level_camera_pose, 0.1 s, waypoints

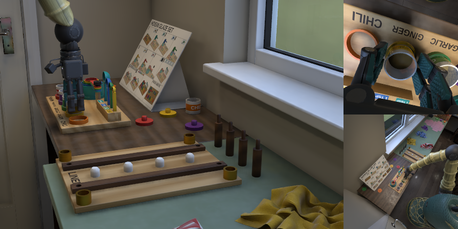R -313 437 1499, 0 100 0, -36 0 93, 58. Base. Camera 497, 0 30 95, 100 0 0
R422609625500600500464500593058 B500500500

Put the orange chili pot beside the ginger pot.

R422607625
